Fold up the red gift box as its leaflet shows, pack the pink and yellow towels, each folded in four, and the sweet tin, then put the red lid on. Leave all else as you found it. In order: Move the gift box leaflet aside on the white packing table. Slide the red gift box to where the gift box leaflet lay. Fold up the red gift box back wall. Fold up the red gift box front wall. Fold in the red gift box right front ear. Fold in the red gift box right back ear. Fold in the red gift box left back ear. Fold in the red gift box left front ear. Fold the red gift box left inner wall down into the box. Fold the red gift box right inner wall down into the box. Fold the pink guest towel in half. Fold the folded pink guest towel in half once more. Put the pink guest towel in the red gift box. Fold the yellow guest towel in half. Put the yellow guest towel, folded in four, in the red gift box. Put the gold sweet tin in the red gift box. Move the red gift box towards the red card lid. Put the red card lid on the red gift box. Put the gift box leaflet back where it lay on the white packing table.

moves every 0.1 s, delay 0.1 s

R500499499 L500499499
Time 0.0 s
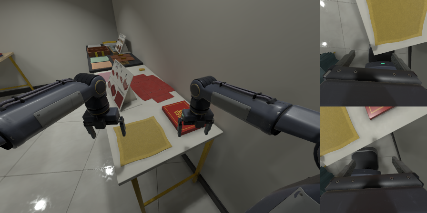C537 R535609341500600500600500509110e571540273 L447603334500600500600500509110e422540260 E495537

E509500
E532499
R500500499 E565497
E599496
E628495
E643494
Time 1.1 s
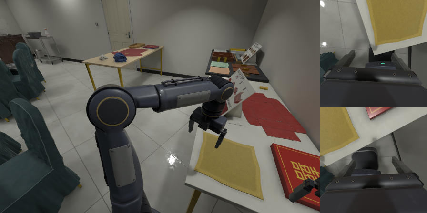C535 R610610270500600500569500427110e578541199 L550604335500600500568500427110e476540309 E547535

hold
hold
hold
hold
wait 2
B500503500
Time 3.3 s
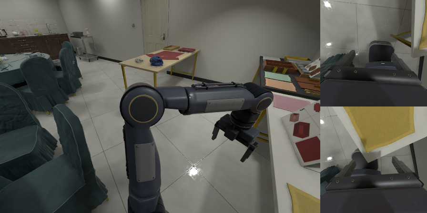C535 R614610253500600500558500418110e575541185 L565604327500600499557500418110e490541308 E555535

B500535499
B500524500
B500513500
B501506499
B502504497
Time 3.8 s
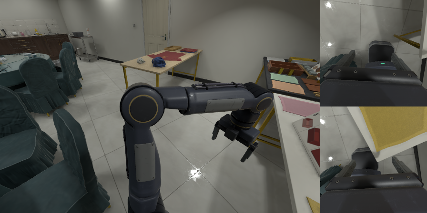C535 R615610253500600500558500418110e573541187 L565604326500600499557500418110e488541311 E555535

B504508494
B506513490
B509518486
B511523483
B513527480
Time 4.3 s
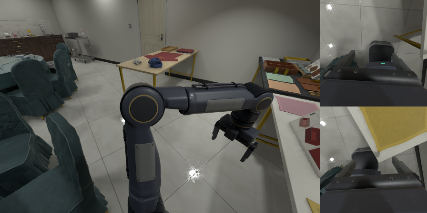C535 R614610254500600500558500418110e573541187 L565604327500600500557500418110e488541310 E555535

B514531478
B517535474
B519539471
B522543467
B523547465
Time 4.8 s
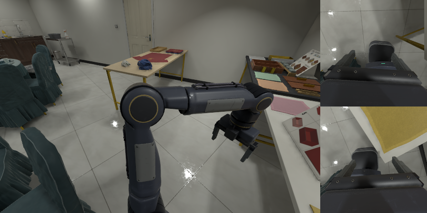C535 R614610254500600500558500418110e573541188 L565604327500600500557500418110e488541311 E555535

B525550463
B526552461
B528555458
B529558456
B532562453
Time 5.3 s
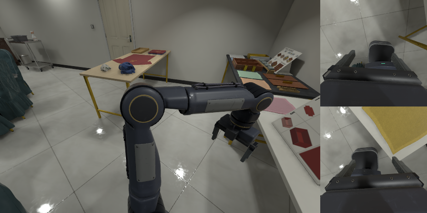C535 R614610254500600500558500418110e574541186 L565604327500600500557500418110e487541308 E555535

B532563453
B534565451
B534567450
B535569449
B536569448
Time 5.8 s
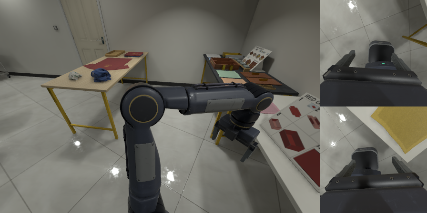C535 R614610253500600500558500418110e574541185 L565604327500600500557500418110e487541307 E555535

B536569448
B538571446
B536571447
B537571446
B537571446
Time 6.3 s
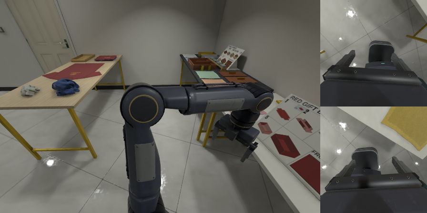C535 R614610253500600500558500418110e575541185 L565604327500600500557500418110e487541307 E555535

B537571447
B536570447
B535567449
B534566450
B533564452
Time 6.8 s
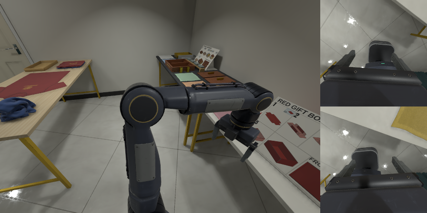C535 R614610253500600500558500418110e574541185 L565604327500600500557500418110e488541307 E555535

B532562453
B531561454
B529558456
B527554460
B526552461
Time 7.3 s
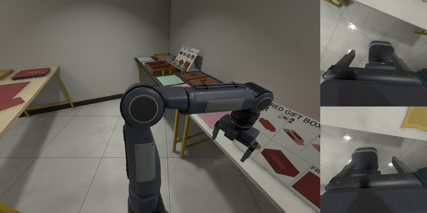C535 R614610253500600500558500418110e574541185 L565604327500600499557500418110e488541308 E555535

B524549464
B522545467
B521542469
B519537472
B517534474
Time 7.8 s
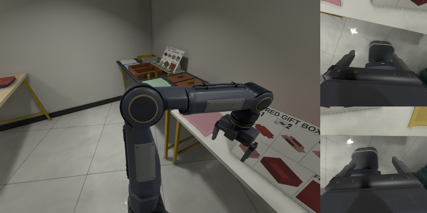C535 R614610253500600500558500418110e574541186 L565604327500600500557500418110e488541309 E555535

B514529478
B512525481
B509520485
B507516488
B505511492
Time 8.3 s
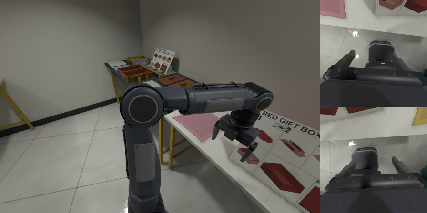C535 R614610253500600500558500418110e573541187 L565604327500600499557500418110e488541310 E555535

B503507496
hold
hold
hold
hold
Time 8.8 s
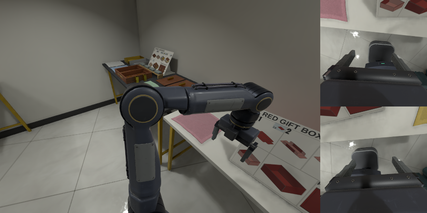C535 R614610253500600500558500418110e573541188 L565604327500600500557500418110e488541311 E555535

hold
E495500
E476501
E445503
E409505
E380507
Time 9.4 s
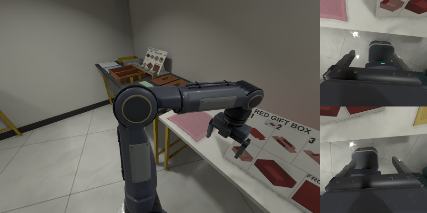C535 R611610267500600500567500426110e577541197 L553604334500600500566500425110e478540309 E548535

E362508
E360508
E372507
E399505
E435503
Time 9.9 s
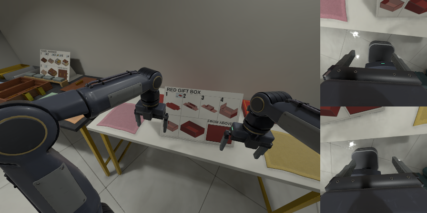C537 R568609324500600500597500478110e581540248 L482603346500600500597500477110e436540283 E513537

hold
hold
hold
hold
hold
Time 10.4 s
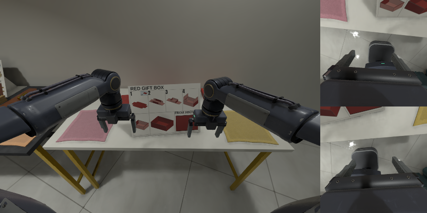C538 R545609338500600500600500500110e575540266 L456603339500600500600500500110e425539267 E500538

hold
E500502
E500516
E500543
E500570
E500583
E500573
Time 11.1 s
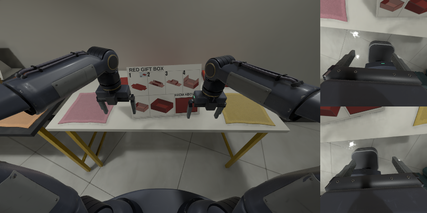C548 R545605339500600500600500500110e575536268 L456600341500600500600500500110e425536269 E500548

hold
hold
hold
hold
hold
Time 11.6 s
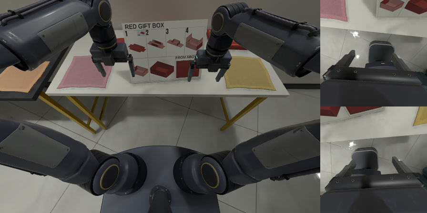C560 R545601343500600500600500501110e575533271 L456596344500600500600500500110e425532272 E500560

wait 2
R500498499 L500499499
R500495499e500496500 L500495499e500496500
R500490499e500490500 L500490499e500490500
R500484499e500484501 L500483499e500484500
R500479499e500480501 L500479499e500480500
R500474499e500478500 L500474499e500478500
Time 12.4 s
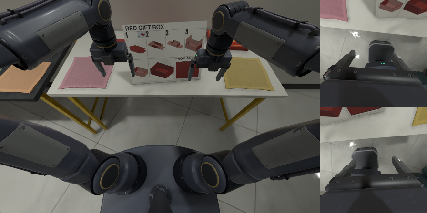C560 R545601342500600500600500501110e575533271 L456596344500600500600500500110e425532272 E500560

R500472499e500477500 L500472499e500478500
R500475499e500478500 L500475499e500478500
R500477499e500478501 L500477499e500478501
R500478499e500478501 L500478499e500478501
R500477499e499477501 L500477499e500477500
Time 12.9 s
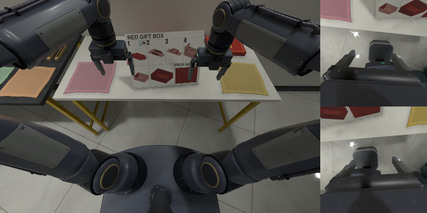C560 R545600342500600500600500501110e575533271 L456594344500600500600500500110e425532272 E500560

R500477499e499478501 L500477499e501478500
R500478499e500478501 L500478499e500478500
R500478499e500478501 L500478499e500478500
R500477499e500477501 L500477499e500478500
R499477499e500478500 L500477499e500478500
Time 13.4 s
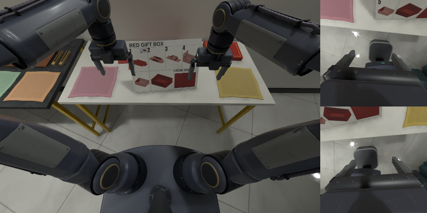C560 R545600342500600500600500500110e575533271 L456594344500600500600500500110e425532272 E500560

R500478499e500479500 L500478499e500479500
R500478499e500479500 L500478499e500479500
R500478499e500478501 L500479499e500478500
R500478499e500478501 L500479498e500478500
R500479499e500478501 L500478499e500478500
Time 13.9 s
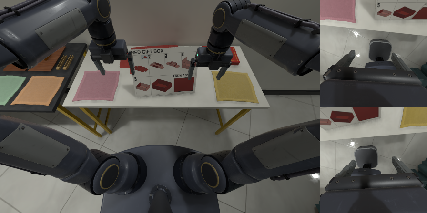C560 R545600343500600500600500501110e575533271 L456594344500600500600500500110e425532272 E500560

R500478499e500478500 L500477499e500478501
R500480499e500478500 L500480499e500478501
R500484499e500478501 L500485499e500479501
R500490499e500485501 L500490499e500485501
hold
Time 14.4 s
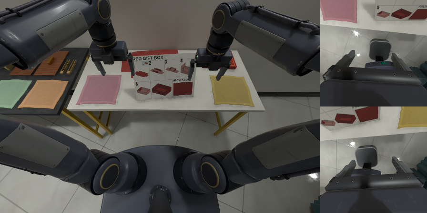C560 R545601343500600500600500501110e575533271 L456595344500600500600500500110e425532272 E500560

hold
hold
hold
hold
B502500500
B509501500
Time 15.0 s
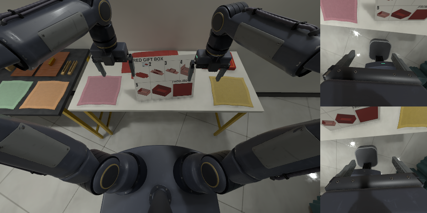C560 R545602343500600500600500501110e575533271 L456596344500600500600500500110e425532272 E500560

R500499499 B522502499
B536503498
B549504498
B558505498
B563506498
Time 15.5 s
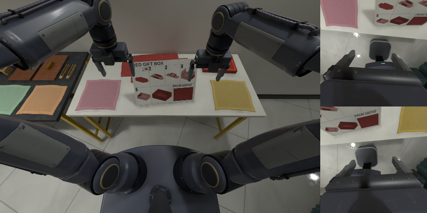C560 R545601343500600500600500501110e575533272 L456596344500600500600500500110e425532273 E500560

B564506497
B564505497
L500499499 B559504498
B550504498
B539504498
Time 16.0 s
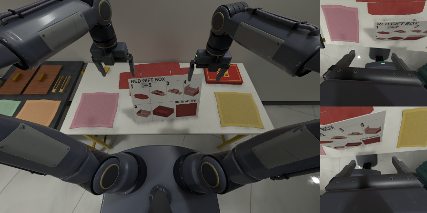C560 R545602342500600500600500500110e575533270 L456596343500600499600500500110e425532271 E500560

B525503499
hold
hold
hold
hold
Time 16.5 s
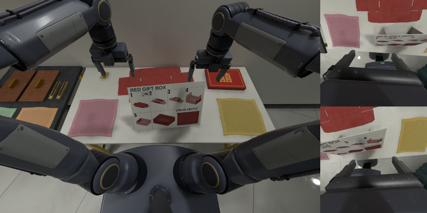C560 R545601342500600500600500501110e575532270 L456596343500600499600500500110e425532271 E500560

hold
hold
hold
hold
hold
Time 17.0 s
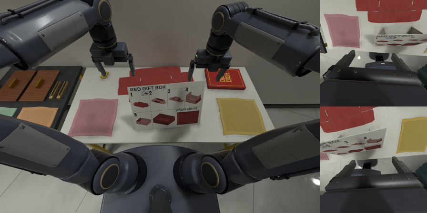C560 R545601342500600500600500500110e575533271 L456596344500600500600500500110e425532272 E500560

hold
R506500500503499500490 L508503503498507498460
R512501500505499500500 L517506508496514496460
R515501501507498500500 L522508510496517495460
R515501501507498500500 L522507510496517495500
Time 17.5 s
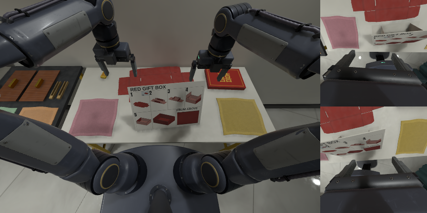C560 R547602343500600503600500501102e576532269 L459597345503600497600497491110e426533276 E500560

R515500501507498501500 L520507509496517495460
R515500501507499501500 L521507510495518494463
R515500501507499500500 L521507510495518494500
R514501501507498500500 L521507510496517495500
R515500501507498500500 L521507509496517495500
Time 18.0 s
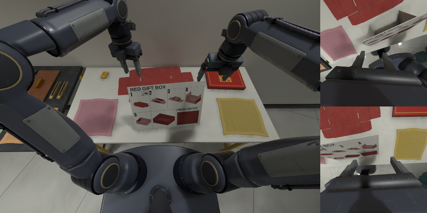C560 R555602344499599515600501504100e578532261 L470601351510599486591486462050e430536288 E500560

R515500500507498500500 L520507509496517495500
R515500501507498500500 L520508510496518495500
R514501501507498500500 L520507509496517495500
R514501501506499500500 L519507509495517495500
R514500500506499500500 L519507509495517494500
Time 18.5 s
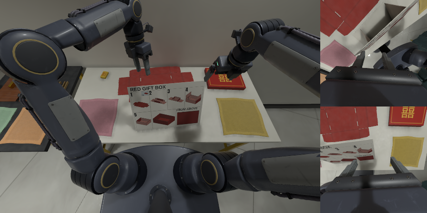C560 R562603345498596527600500508100e579533253 L481605356512596475573474437050e436542302 E500560

R514500501507498501500 L520507510495518494500
R513500500507498501500 L520507509496517495500
R509500500 L520510506496517495500
L520512502496515495500
L520514501496515496500
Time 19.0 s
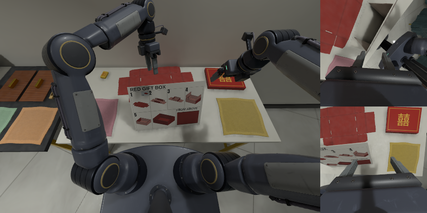C560 R569604346496593537599500511100e579533247 L491609361512592464548463421050e444552315 E500560

L520514501497515496500
L521513501497515496500
L520513501496514495500
L520514501496515495500
L518514500497514496500
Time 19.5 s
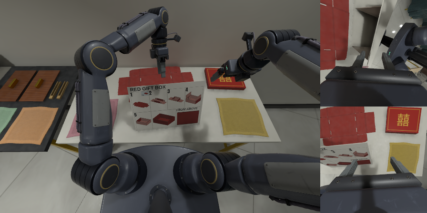C560 R569604346496593537599500511100e579533247 L502617363508589455523454414050e454562324 E500560

L512514496498509497500
L505514493
L500514491
L500514490
L500514490
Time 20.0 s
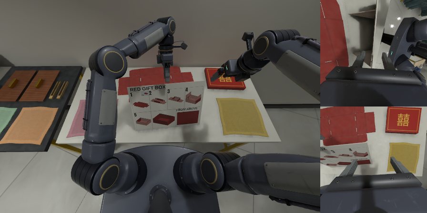C560 R569604346496593537599500511100e579533247 L507624361506587451509450414050e458567326 E500560

L500515490
L500515491
L500514491
L500514491
L500513491
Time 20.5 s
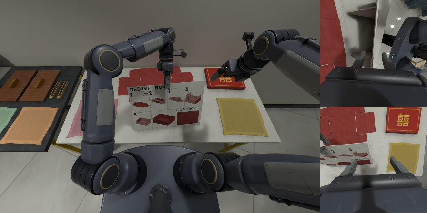C560 R569604346496593537599500511100e579533247 L508632356506587451509450414050e455566326 E500560

L499508494
hold
hold
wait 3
R498498498 L499499498
hold
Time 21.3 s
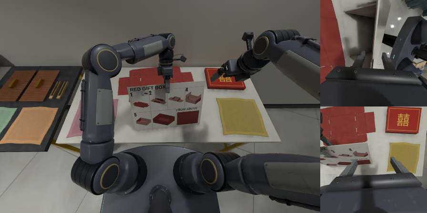C560 R569604346496593537599500511100e579533247 L508636354506587451510450414050e454566326 E500560

L499499498
hold
hold
L499499499500500500494
hold
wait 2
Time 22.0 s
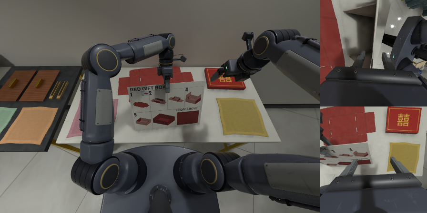C560 R569603346496593537599500511100e579533247 L508636354506587451510450414049e454565326 E500560

L499499499500500500494
hold
L500500499500500500494
hold
L499499499500500500494
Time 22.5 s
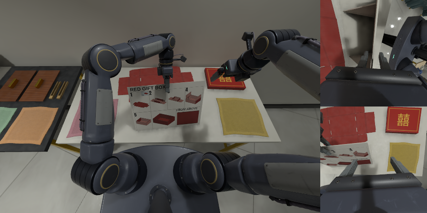C560 R569603346496593537599500511100e579533247 L508636354506587450510450414032e454565326 E500560

hold
L499499499501500500494
hold
L499500498500500500494
hold
